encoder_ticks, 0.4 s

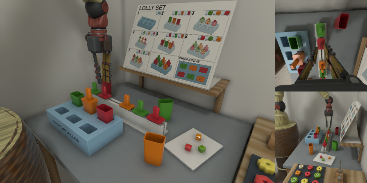R joints -8 9 36 96 0 38 105, 545 75 145, 0 -1 -100, 99 -10 0, 24. Torso joints 244. Camera 74 -431 394, 75 51 -42, 57 -82 1
1954,2154,2462,3138,2043,2486,3237,24,244

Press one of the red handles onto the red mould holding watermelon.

1955,2156,2465,3138,2043,2477,3236,24,244
